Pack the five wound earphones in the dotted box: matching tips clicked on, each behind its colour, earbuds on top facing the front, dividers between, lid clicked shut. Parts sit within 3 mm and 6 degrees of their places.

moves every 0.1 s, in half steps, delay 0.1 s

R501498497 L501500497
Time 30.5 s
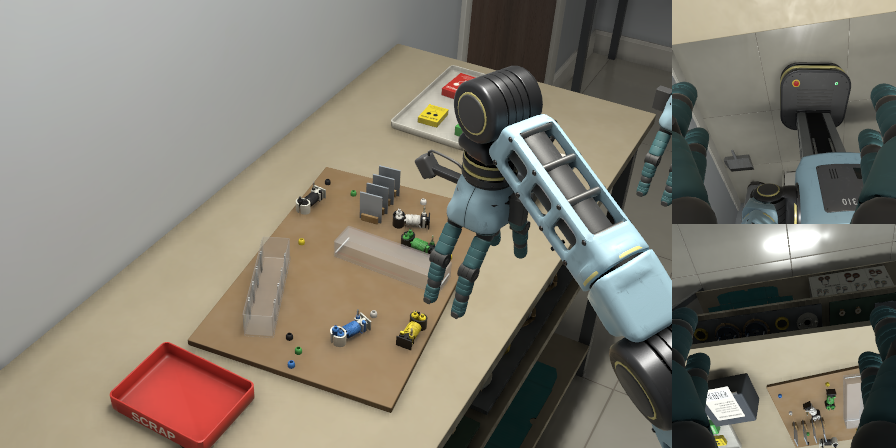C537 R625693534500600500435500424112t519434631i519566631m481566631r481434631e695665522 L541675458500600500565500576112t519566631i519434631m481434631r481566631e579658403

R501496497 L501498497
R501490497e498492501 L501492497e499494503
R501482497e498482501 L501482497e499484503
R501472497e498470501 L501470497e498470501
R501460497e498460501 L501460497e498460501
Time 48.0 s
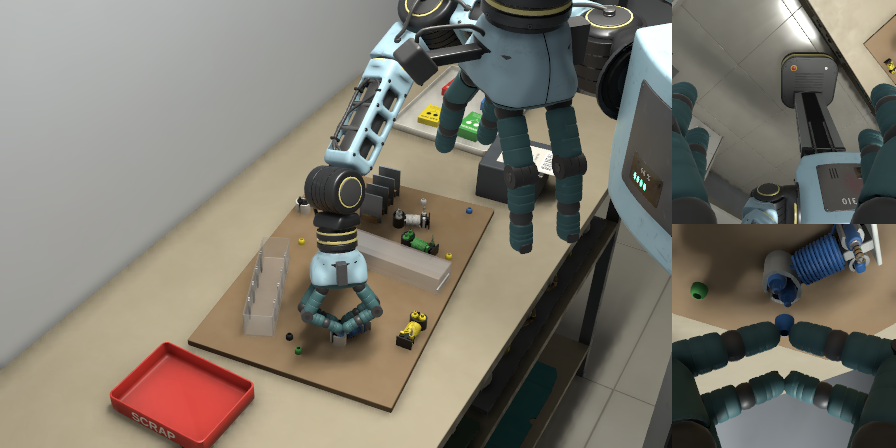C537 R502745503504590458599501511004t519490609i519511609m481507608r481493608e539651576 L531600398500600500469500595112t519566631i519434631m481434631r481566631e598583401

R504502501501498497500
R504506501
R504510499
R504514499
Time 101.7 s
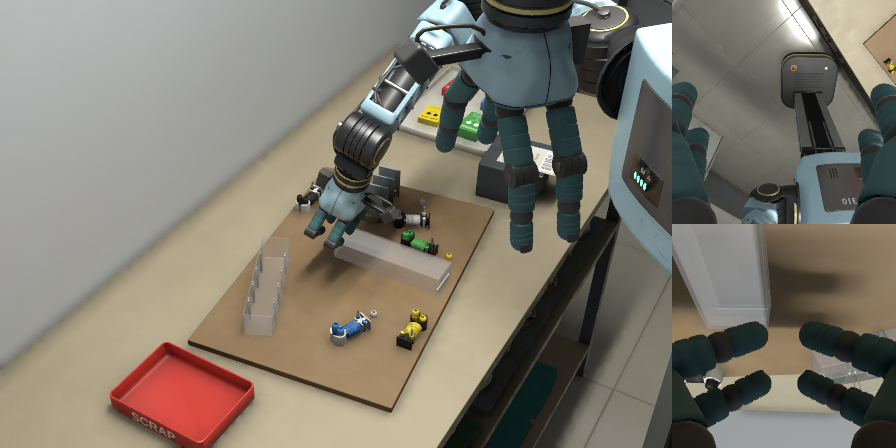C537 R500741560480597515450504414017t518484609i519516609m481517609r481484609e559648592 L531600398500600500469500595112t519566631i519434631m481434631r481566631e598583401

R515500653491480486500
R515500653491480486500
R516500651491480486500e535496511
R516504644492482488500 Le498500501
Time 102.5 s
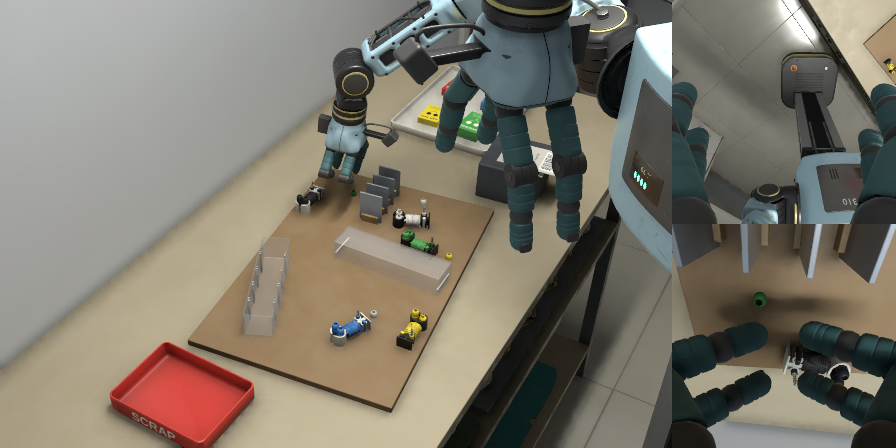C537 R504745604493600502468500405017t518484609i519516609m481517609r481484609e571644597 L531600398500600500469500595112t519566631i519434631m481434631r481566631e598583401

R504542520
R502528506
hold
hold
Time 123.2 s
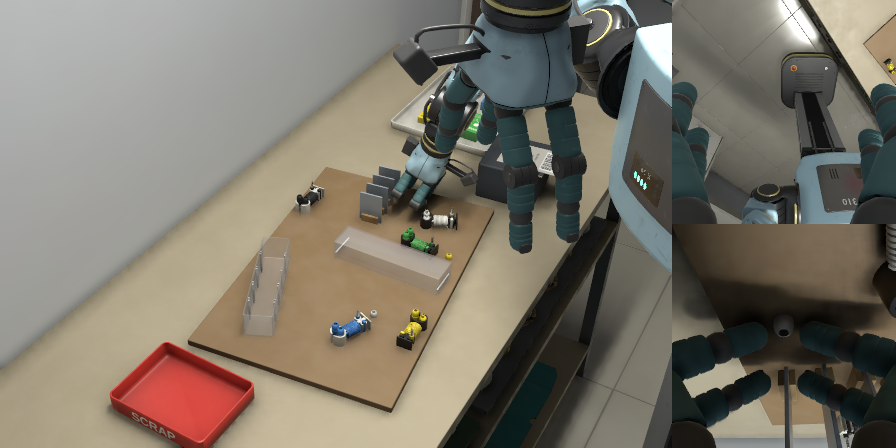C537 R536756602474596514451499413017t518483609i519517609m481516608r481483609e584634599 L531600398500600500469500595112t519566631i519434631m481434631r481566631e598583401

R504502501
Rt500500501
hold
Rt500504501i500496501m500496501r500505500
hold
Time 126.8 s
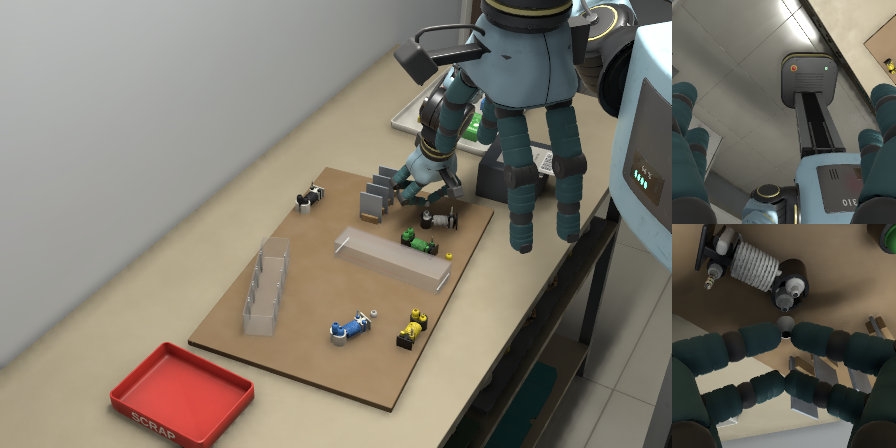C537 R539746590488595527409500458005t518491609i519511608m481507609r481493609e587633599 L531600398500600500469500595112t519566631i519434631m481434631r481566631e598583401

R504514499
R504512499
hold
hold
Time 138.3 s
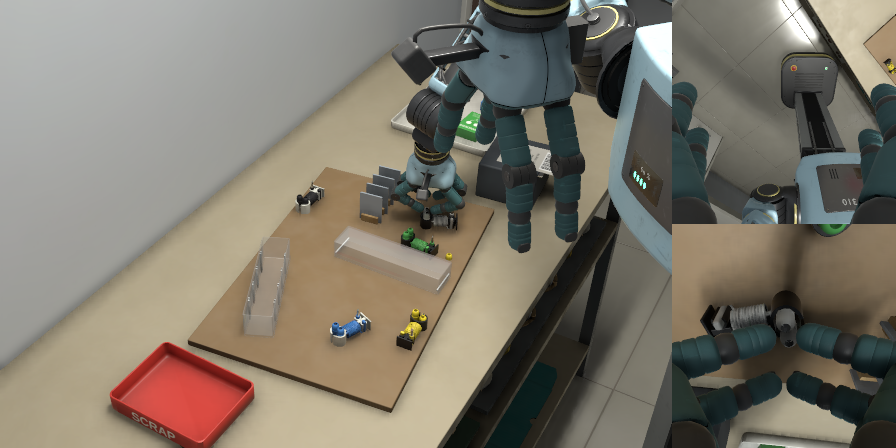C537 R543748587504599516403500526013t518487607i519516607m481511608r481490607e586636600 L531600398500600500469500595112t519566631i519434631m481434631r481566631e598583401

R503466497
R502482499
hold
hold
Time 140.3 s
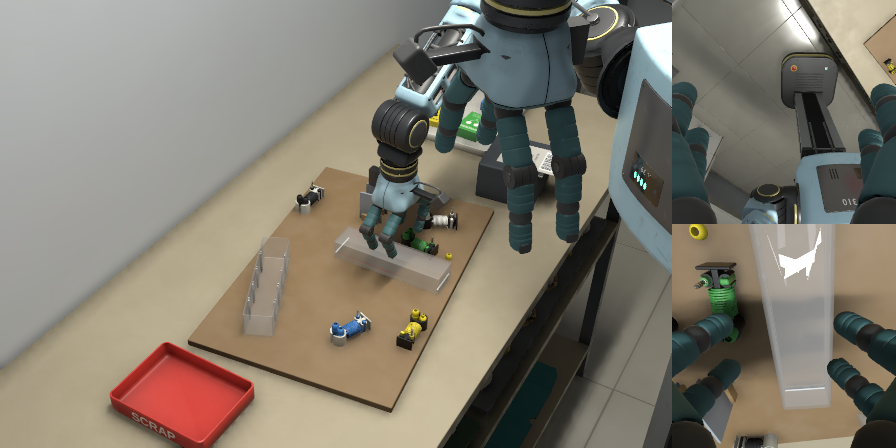C537 R525742556501600501443502418063t518460622i519539623m481539623r481460623e571642597 L531600398500600500469500595112t519566631i519434631m481434631r481566631e598583401

hold
hold
hold
hold
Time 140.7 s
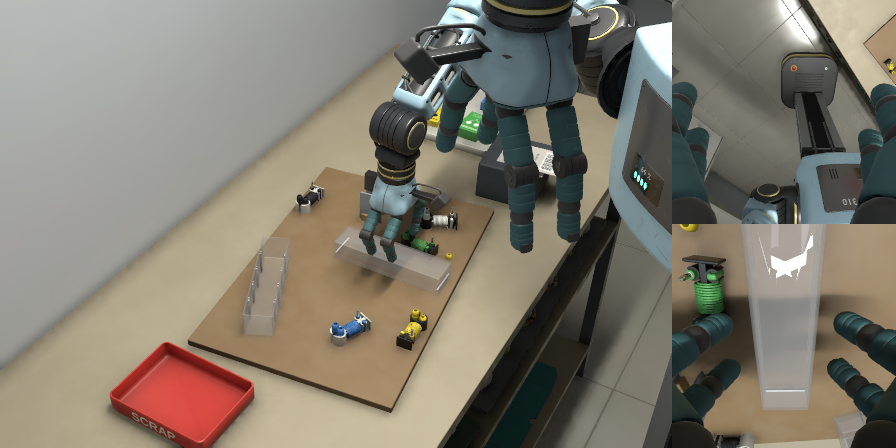C537 R524742554500600500449500414063t518460622i519539623m481539623r481460623e570643597 L531600398500600500469500595112t519566631i519434631m481434631r481566631e598583401

R502506499
R500516500
R500530500
R500540500
R502538499
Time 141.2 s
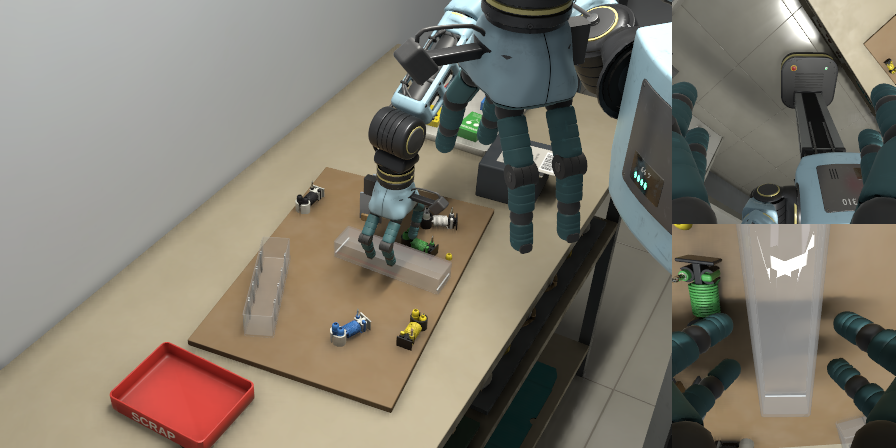C537 R524745555500600500449500414063t518460622i519539623m481539623r481460623e569643597 L531600398500600500469500595112t519566631i519434631m481434631r481566631e598583401

R502530499
R504518499
hold
hold
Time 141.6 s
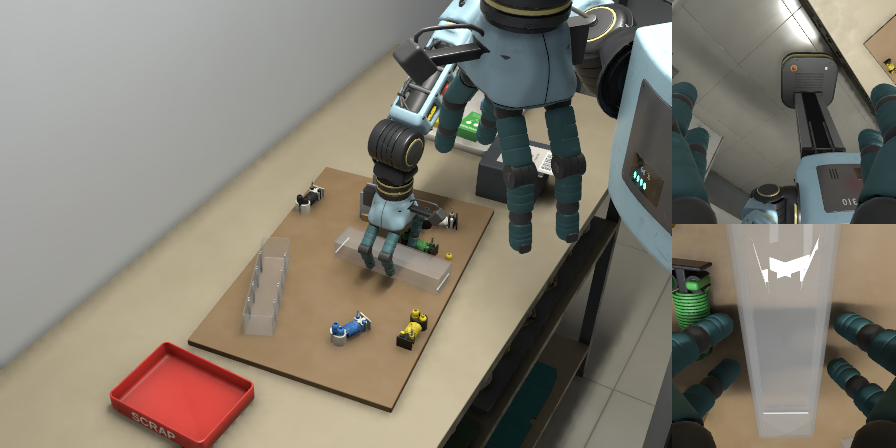C537 R524750555500600500449500414063t518460622i519539623m481539623r481460623e567646596 L531600398500600500469500595112t519566631i519434631m481434631r481566631e598583401

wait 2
Rt500507493i500494493m500493493r500507493
hold
Rt500507494i500494494m500494494r500507494
Rt500506495i500494494m500494494r500507494
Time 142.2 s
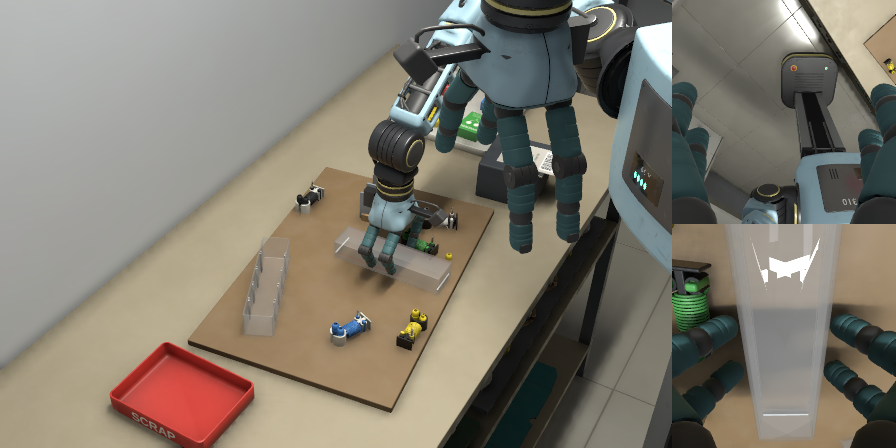C537 R524750555500600500449500414053t518466617i519535618m481535618r481465619e567646596 L531600398500600500469500595112t519566631i519434631m481434631r481566631e598583401

Rt501500500i500500499m500500499r500506495
Rt500501500i500498500m500498500r500502500
Rt500503499i500494499m500495499r500504500
Rt500506498i500490497m500490497r500507499
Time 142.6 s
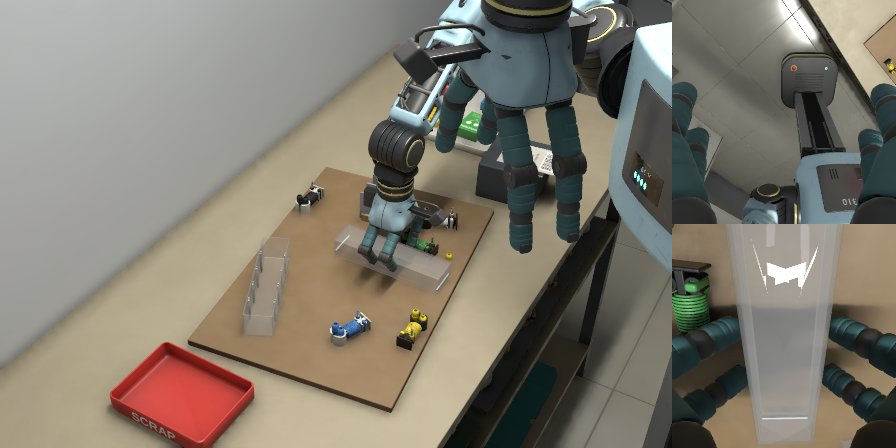C537 R524750555500600500449500414049t519468615i519533616m481533616r481469615e567646596 L531600398500600500469500595112t519566631i519434631m481434631r481566631e598583401

R497498497r500508498
R491494492m500491498
R477492489m500492498r500508498
R464494480i500492498
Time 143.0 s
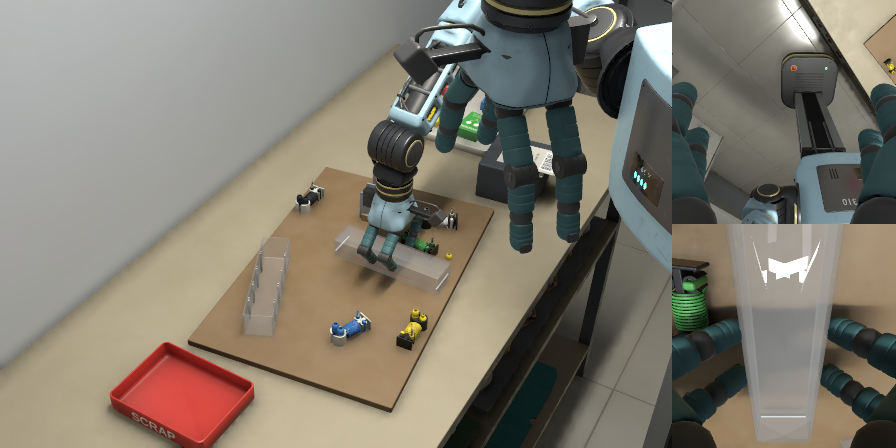C537 R524750554500600500449500414046t518469615i519531616m481531616r481468616e566646595 L531600398500600500469500595112t519566631i519434631m481434631r481566631e598583401

R460500480
R467504484
R480504490
hold
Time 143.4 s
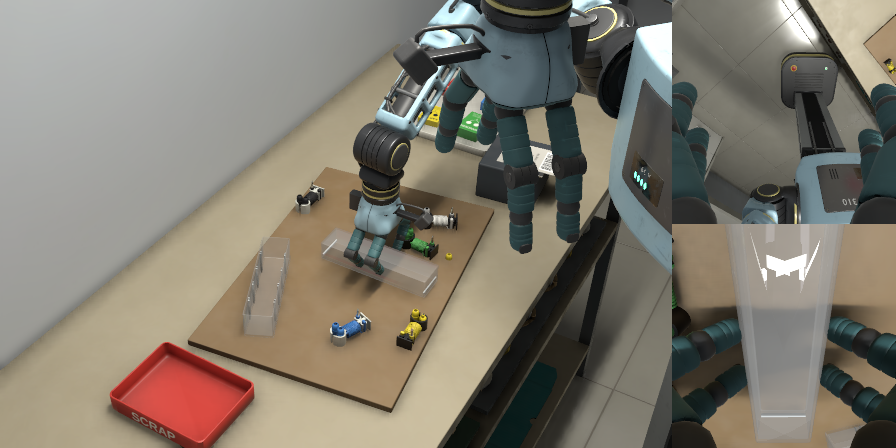C537 R518750552500600500449500414046t518469615i519531616m481531616r481469616e562648594 L531600398500600500469500595112t519566631i519434631m481434631r481566631e598583401

hold
hold
hold
hold
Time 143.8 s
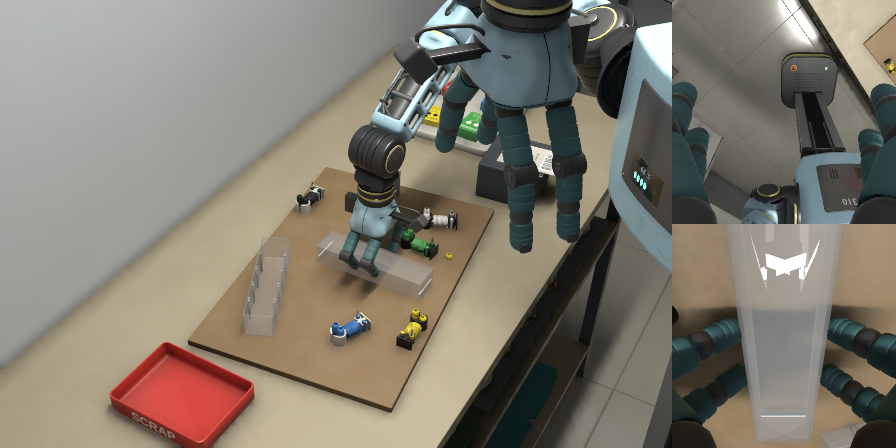C537 R517750551500600500449500414046t518469615i519531616m481531616r481469616e561649593 L531600398500600500469500595112t519566631i519434631m481434631r481566631e598583401

Rt500504499i500494498m500494498r500506498
Rt500501500i500498500m500498500r500502500
Rt500498501i500502501m500502501r500498501
Rt499495504i500505504m500505504r500495504
Rt499493507i500507508m500507508r500493508
Rt498486516i500512515m500512515r500488515
Rt500490513i500509512m500509512r500491512
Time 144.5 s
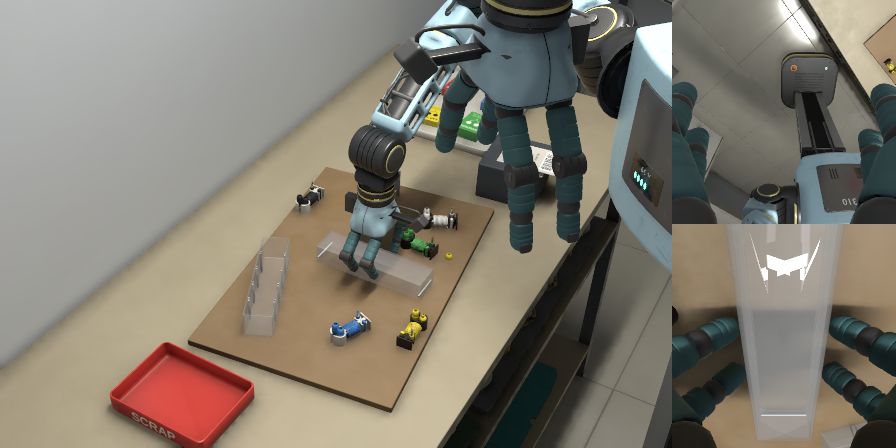C537 R517750551500600500449500414056t518464619i519536619m481536619r481464619e561649593 L531600398500600500469500595112t519566631i519434631m481434631r481566631e598583401

Ri500506507m500506507r500494507
Rt502500501m500502502
hold
hold
R502490499
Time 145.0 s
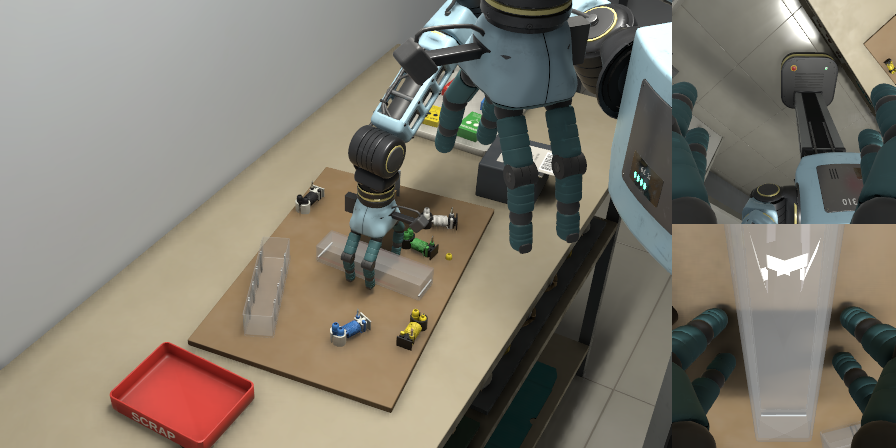C537 R516750551500600500449500414075t518455631i519545631m481545631r481455631e561649593 L531600398500600500469500595112t519566631i519434631m481434631r481566631e598583401

R503480497
R506464492
R509452484499500496500
R518452460495498491500
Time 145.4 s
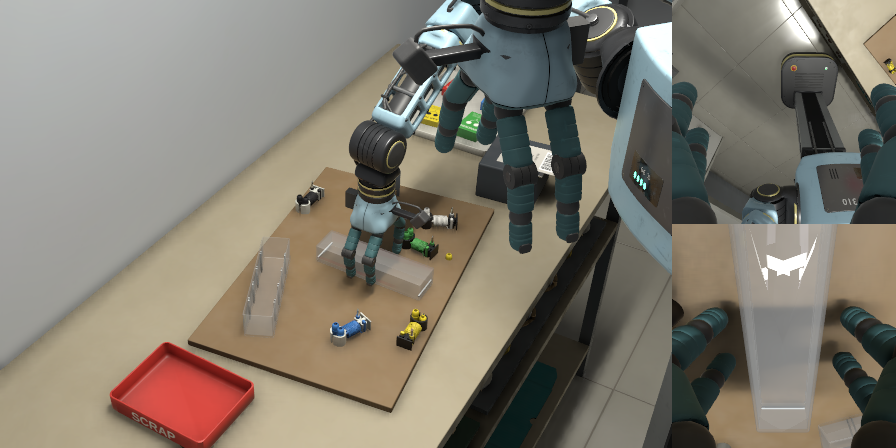C537 R517747551500600500449500414075t519455631i519546631m481545631r481455631e562648594 L531600398500600500469500595112t519566631i519434631m481434631r481566631e598583401

R528462434491498484500
R540476406489498479500
R547484387485498475500
R552490377485498473500e444528466
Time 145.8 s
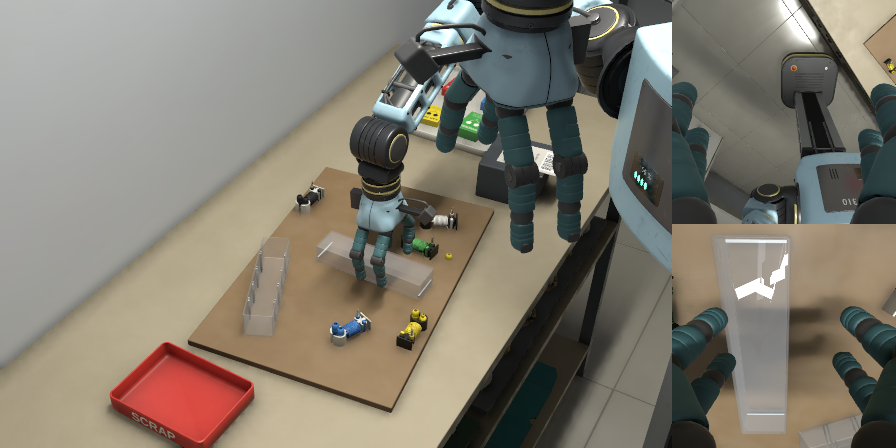C537 R521741540508600495449500414075t519455631i519546631m481545631r481455631e561648593 L531600398500600500469500595112t519566631i519434631m481434631r481566631e598583401

R554492377484498472500e441526461
R551496382485498473500
R547500394485498475500
R535504417487498481500
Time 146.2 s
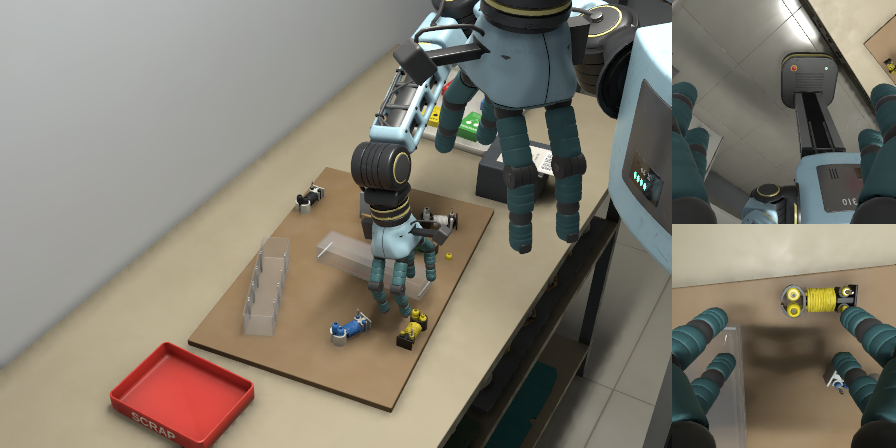C537 R529740521523597488450501413075t519455631i519546631m481545631r481455631e553652588 L531600398500600500469500595112t519566631i519434631m481434631r481566631e598583401

R525508443
R515506468494500494500
R510504486497500497500
hold
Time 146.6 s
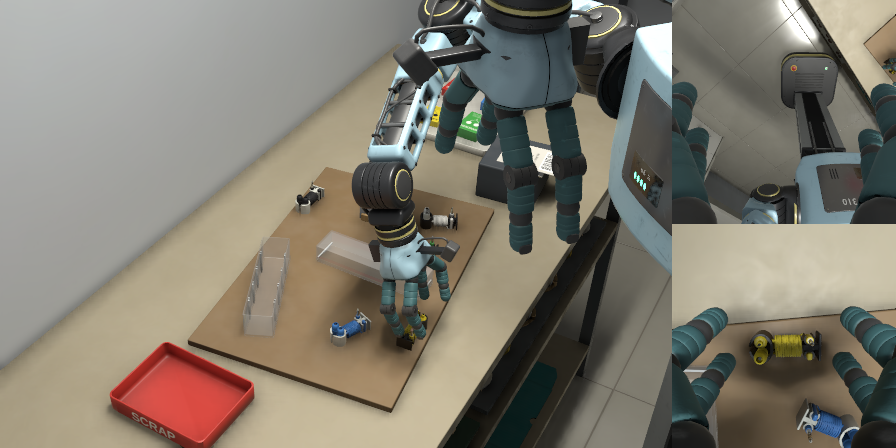C537 R533741512529594484451500413075t519455631i519546631m481545631r481455631e548656583 L531600398500600500469500595112t519566631i519434631m481434631r481566631e598583401

hold
R502498499
L504500499
R502500499
R502506499
R502516499
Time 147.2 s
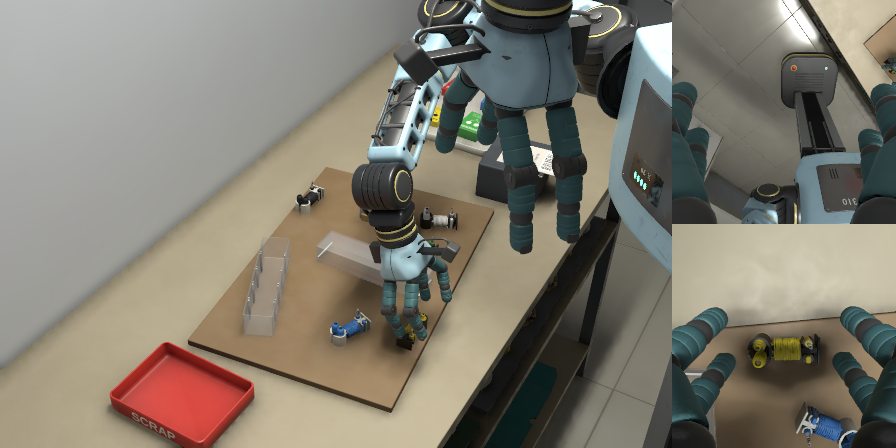C537 R533742512530594483451500413075t519455631i519546631m481545631r481455631e547656583 L531600398500600500469500595112t519566631i519434631m481434631r481566631e598583401

R502530499
R502538499
R502538499
R503532501
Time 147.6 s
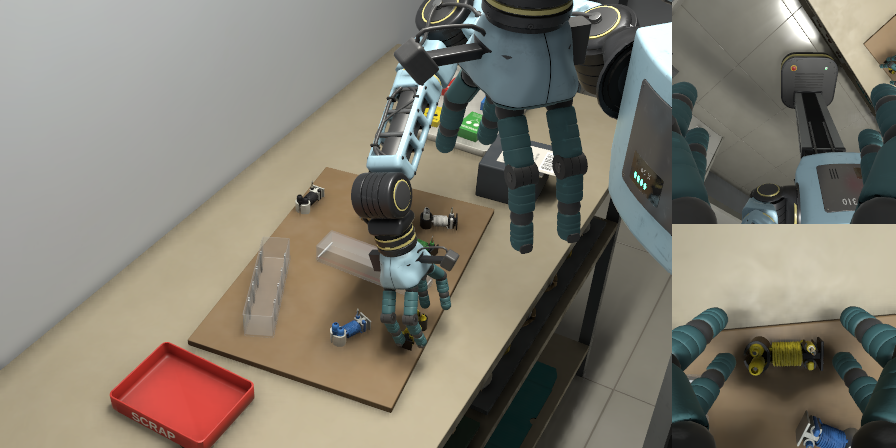C537 R533746512530594483451500413075t519455631i519546631m481545631r481455631e547658582 L531600398500600500469500595112t519566631i519434631m481434631r481566631e598583401

hold
hold
R504502499
hold
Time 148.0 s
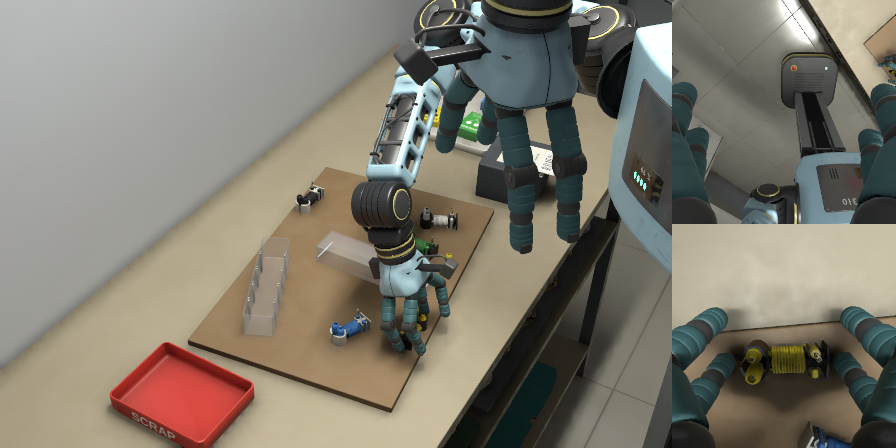C537 R533749512530594483451500413075t519455631i519546631m481545631r481455631e546659581 L531600398500600500469500595112t519566631i519434631m481434631r481566631e598583401

hold
Rt500506492i500494493m500494492r500506491
hold
Rt500506491i500494491m500494491r500506491
Rt500503496i500497496m500497496r500503497
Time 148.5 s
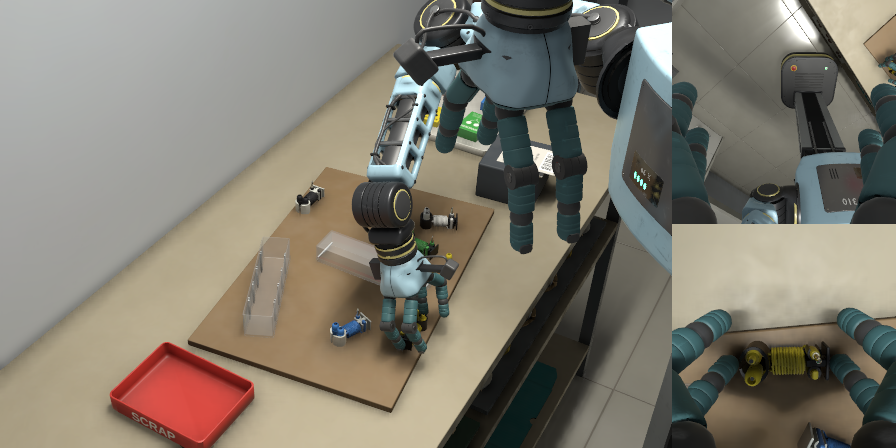C537 R533750512530594483451500413065t519460625i519541627m481541626r481459626e546659581 L531600398500600500469500595112t519566631i519434631m481434631r481566631e598583401

Rt500502502i500496502m500495502r500505502
Rt500504503i500492503m500491503r500509503
Rt500505502i500490502m500488502r500512501
Rt500505500
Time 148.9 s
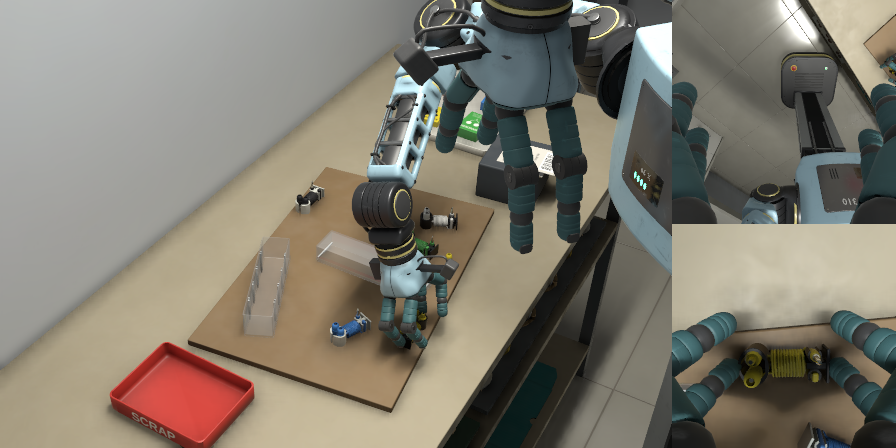C537 R533750512530594483451500413057t519463624i519536625m481539625r481461624e546659581 L531600398500600500469500595112t519566631i519434631m481434631r481566631e598583401

hold
hold
hold
hold
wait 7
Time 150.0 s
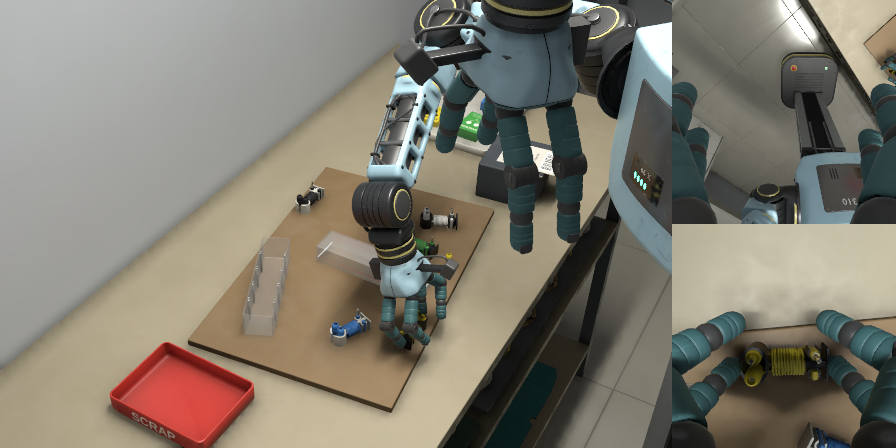C537 R533750512530594483451500413045t519468624i519528625m481539626r481461625e546659581 L531600398500600500469500595112t519566631i519434631m481434631r481566631e598583401

hold
hold
hold
hold
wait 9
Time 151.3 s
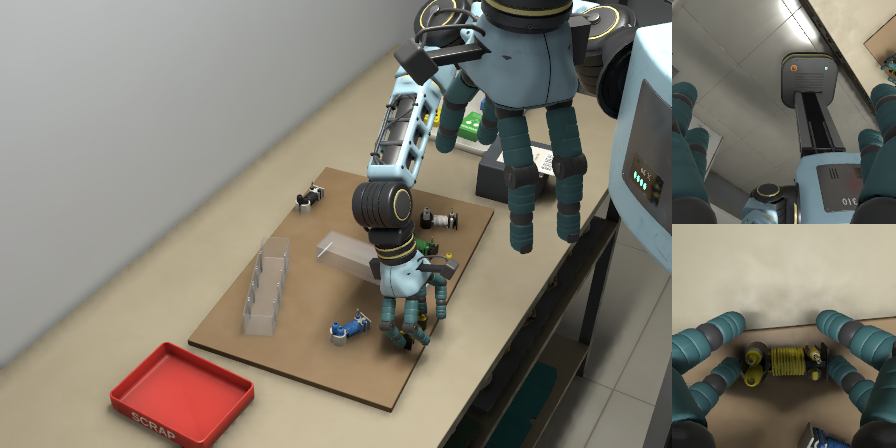C537 R533750512530594483451500413045t519468624i519528625m481539626r481461625e546659581 L531600398500600500469500595112t519566631i519434631m481434631r481566631e598583401

hold
hold
hold
hold
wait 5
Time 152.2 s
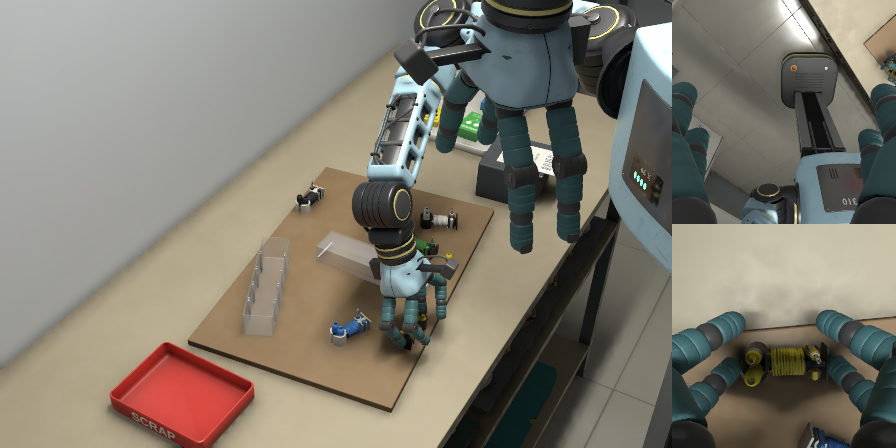C537 R533750512530594483451500413045t519468624i519528625m481539626r481461625e546659581 L531600398500600500469500595112t519566631i519434631m481434631r481566631e598583401

hold
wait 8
R499498498
R497494492
R491494486
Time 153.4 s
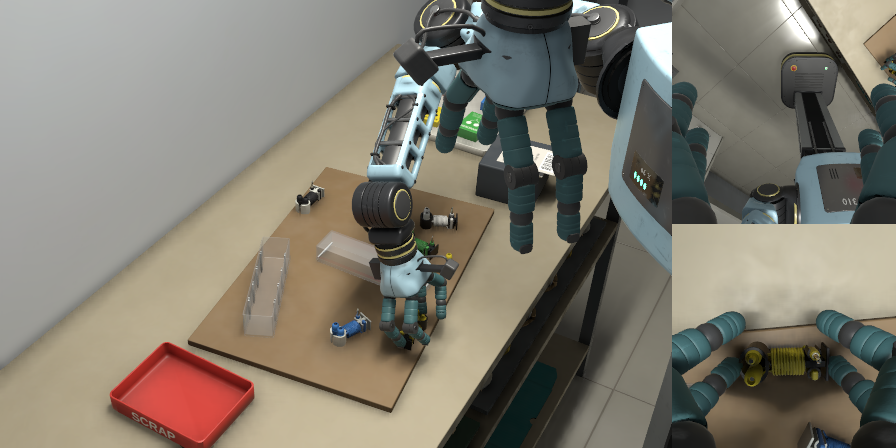C537 R533750512530594483451500413045t519468624i519528625m481539626r481461625e546659581 L531600398500600500469500595112t519566631i519434631m481434631r481566631e598583401

R486496477
R484500476
R487504479
R492504488
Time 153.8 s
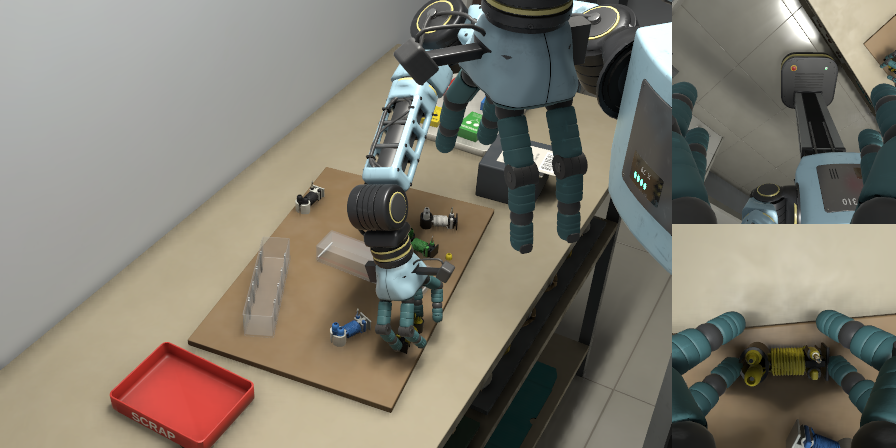C537 R531749509530594483451500413045t519468624i519528625m481539626r481461625e544660578 L531600398500600500469500595112t519566631i519434631m481434631r481566631e598583401

hold
hold
hold
hold
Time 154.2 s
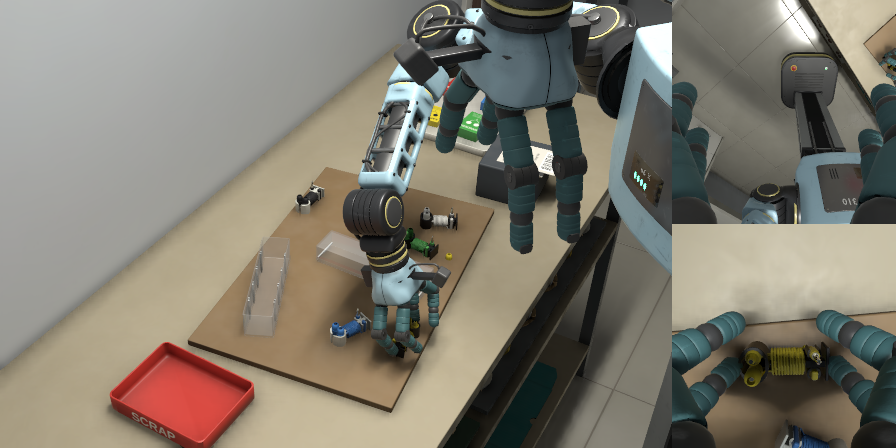C537 R530750508530594483451500413045t519468624i519528625m481539626r481461625e543661577 L531600398500600500469500595112t519566631i519434631m481434631r481566631e598583401

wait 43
Rr500511499
Rt500496503i500504502m500494501r500507502
Rt500490506i500512505m500502504r500499505
Rt500489507i500516506m500506505r500494506
Rt500491504i500514504m500507504r500493505
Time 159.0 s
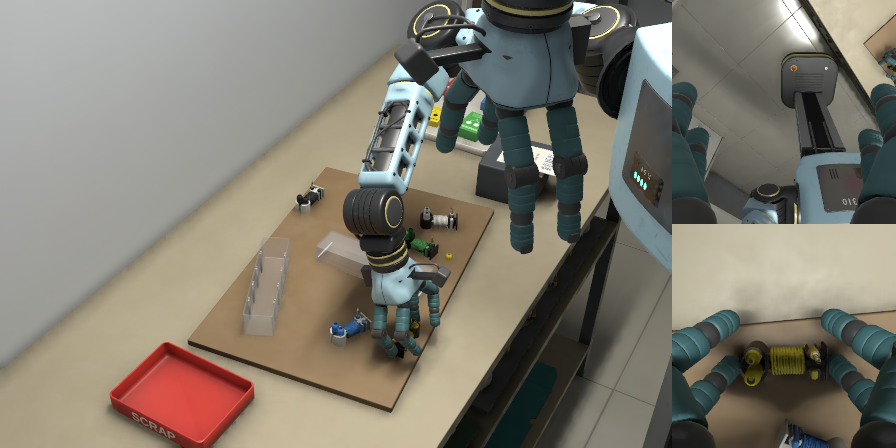C537 R530750508530594483451500413057t519461628i519535628m481540628r481460628e543661577 L531600398500600500469500595112t519566631i519434631m481434631r481566631e598583401

hold
Rm500502501r500498501
Rt500499500
R502496499
R502488499
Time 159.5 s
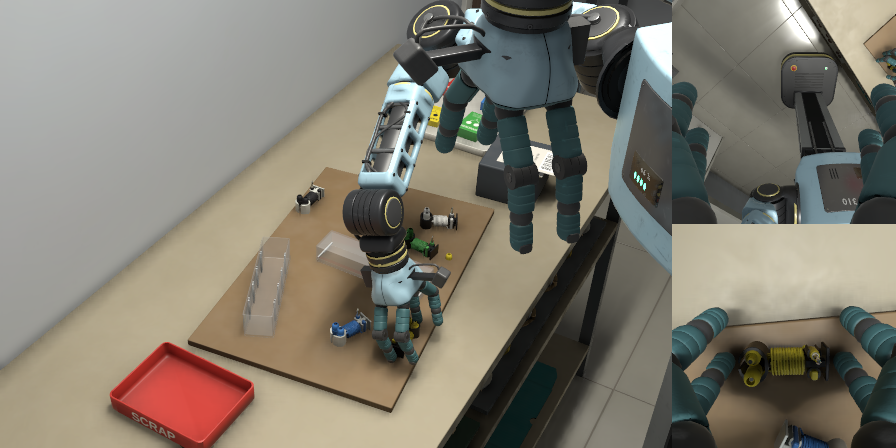C537 R530750508530594483451500413074t519455631i519545631m481546631r481454632e543661577 L531600398500600500469500595112t519566631i519434631m481434631r481566631e598583401

R502476499
R502456499
R504442499
R504444499
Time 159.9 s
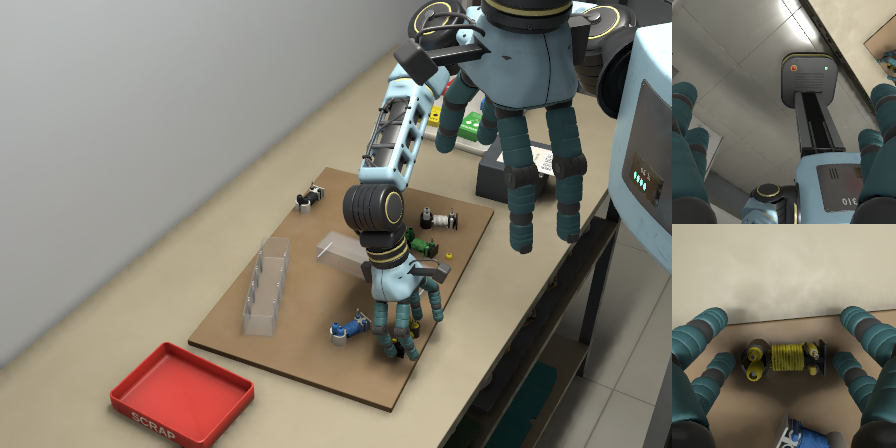C537 R530747508530594483451500413075t519455631i519546631m481546631r481454632e544660578 L531600398500600500469500595112t519566631i519434631m481434631r481566631e598583401

R504456499
R501472497
hold
R502494499
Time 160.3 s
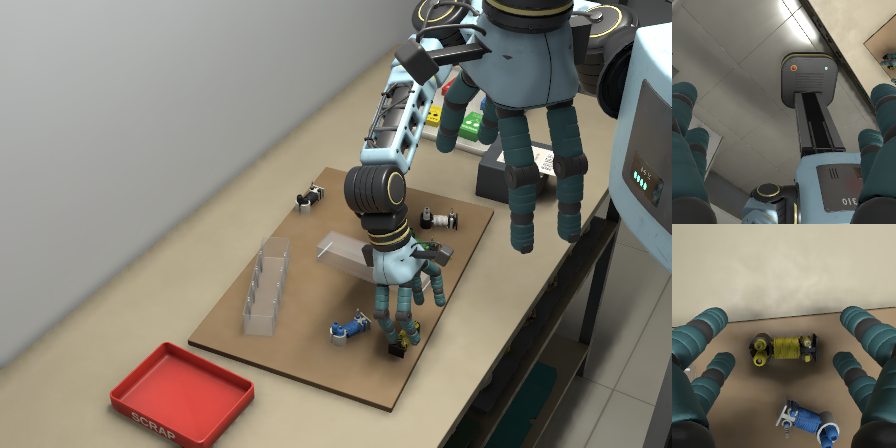C537 R530739507529594483451500413075t519455631i519546631m481546631r481454632e545657580 L531600398500600500469500595112t519566631i519434631m481434631r481566631e598583401

hold
hold
R509498516t500504495i500495493m500495494r500504495
R520498534499504498500t500514484i500486484m500487484r500512485
R535500568499508498500t500516482i500484482m500484482r500515483
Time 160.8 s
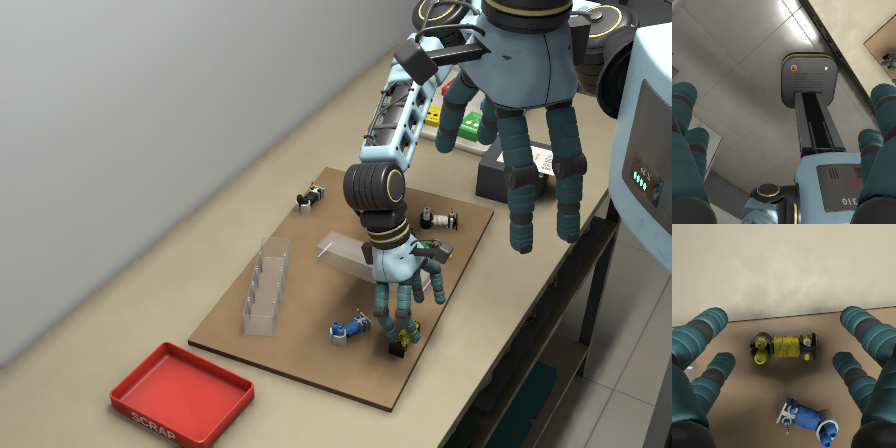C537 R530739508530594483451500413073t519456630i519545630m481545631r481455631e545657580 L531600398500600500469500595112t519566631i519434631m481434631r481566631e598583401

R550500599497512497500t500513485i500487485m500487485r500514484
R562498623496514495500t500508491i500491490m500491490r500510489
R568498635496516495500t500508495i500492494m500492493r500509492
R572498640496518493500t500510498i500491497m500492496r500508496
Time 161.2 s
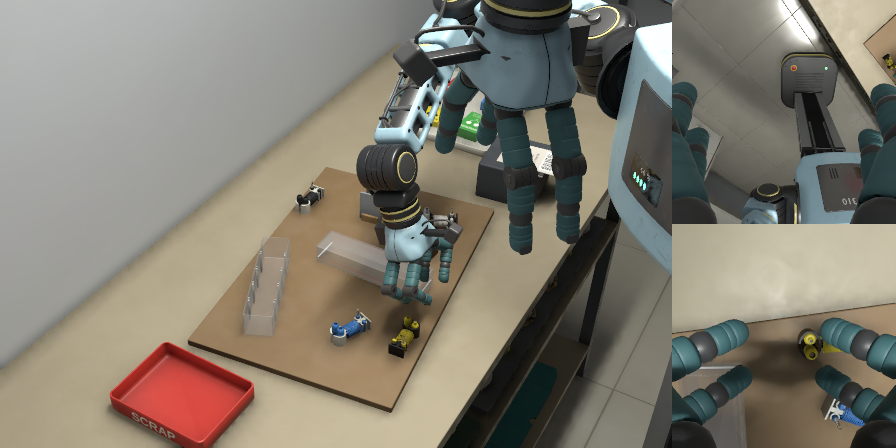C537 R537739521530593480446499416039t519473611i519528612m481528613r481471613e556652590 L531600398500600500469500595112t519566631i519434631m481434631r481566631e598583401

R573498642497518492500i500491498m500491498r500509498e617434547
R570504635497516492500i500494499m500494499r500506499
R561514621498514494500t500501500i500498500m500497500
R547536592498512494500t500503498i500496498m500497498r500504498
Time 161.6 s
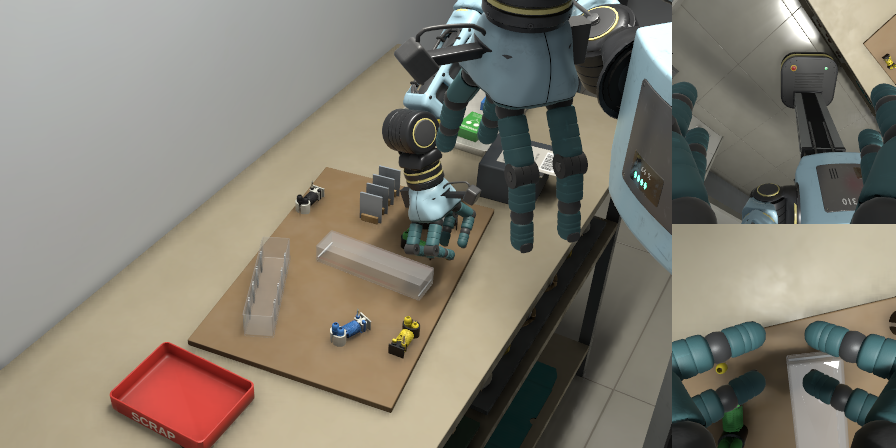C537 R547739543531592475439499421020t519483609i519519609m481519609r481481609e574641598 L531600398500600500469500595112t519566631i519434631m481434631r481566631e598583401

R531552561t500501500i500499500m500499500r500501500
R517556532t500503498i500496498m500497498r500503498
R509548514t500499501i500500501m500499501r500500501
R506532504
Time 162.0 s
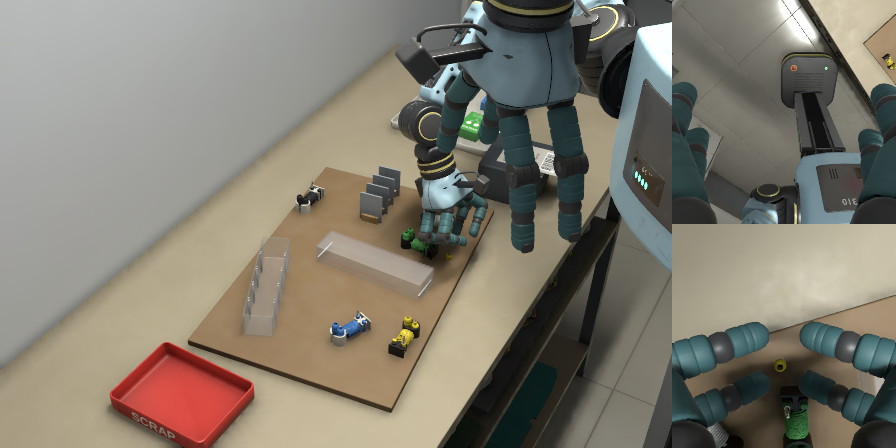C537 R553745555532591472435500424016t519484609i519516609m481517608r481483608e579639599 L531600398500600500469500595112t519566631i519434631m481434631r481566631e598583401

Ri500501501r500500501
hold
hold
hold
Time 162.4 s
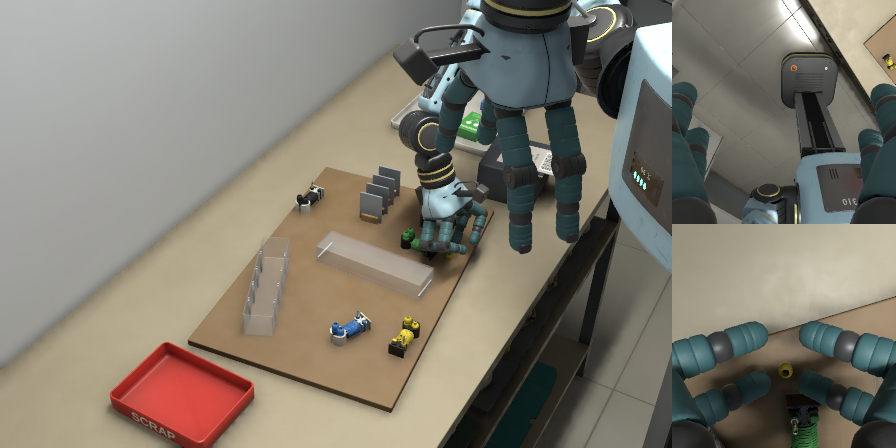C537 R554749556532591473434500424017t519483609i519516609m481516609r481483609e576640599 L531600398500600500469500595112t519566631i519434631m481434631r481566631e598583401

hold
hold
hold
R501504497
R499512498
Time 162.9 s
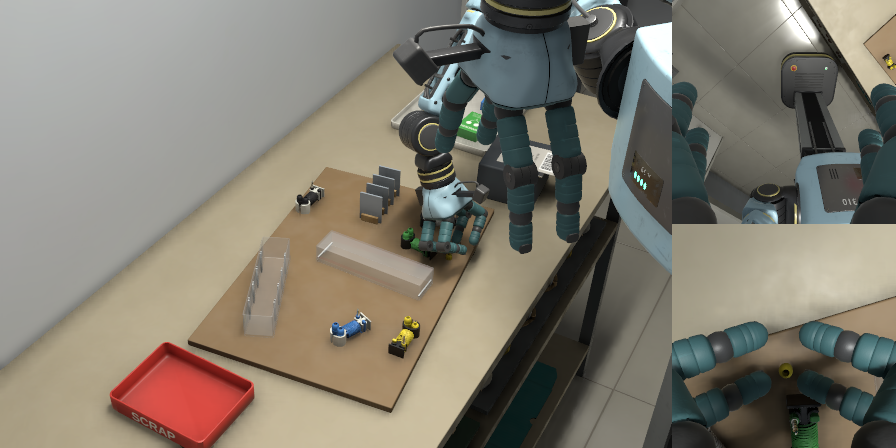C537 R554750556532591473435500424017t519483609i519516609m481516609r481484609e576640599 L531600398500600500469500595112t519566631i519434631m481434631r481566631e598583401

R499522498
R500528500
R502526499
R502520499
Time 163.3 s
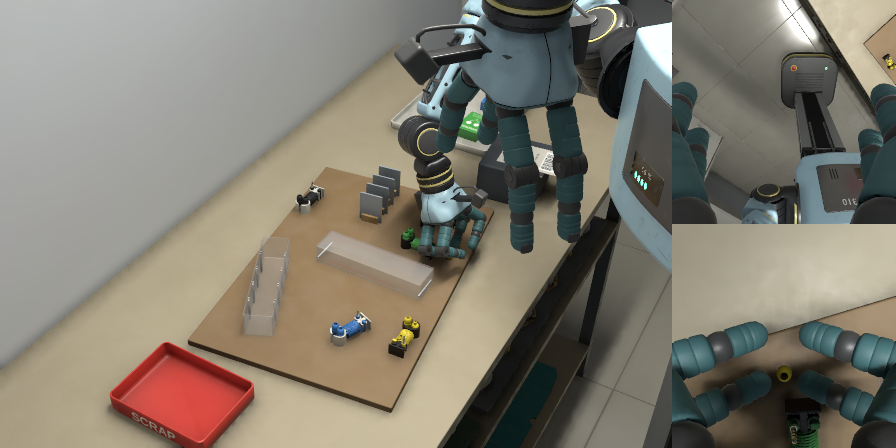C537 R554752556532591473435500424017t519483609i519516609m481516609r481484609e574642598 L531600398500600500469500595112t519566631i519434631m481434631r481566631e598583401

hold
hold
hold
hold
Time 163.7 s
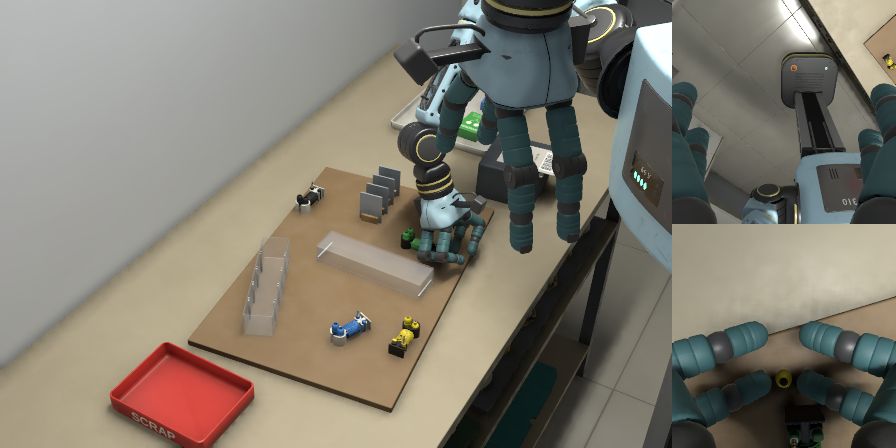C537 R553755556532591473435500424017t519483609i519516609m481516609r481484609e573643598 L531600398500600500469500595112t519566631i519434631m481434631r481566631e598583401

hold
Rt500505500i500495500m500495500r500505500
hold
Rt500505500i500495500
Rt500505500i500495500m500495501r500505501
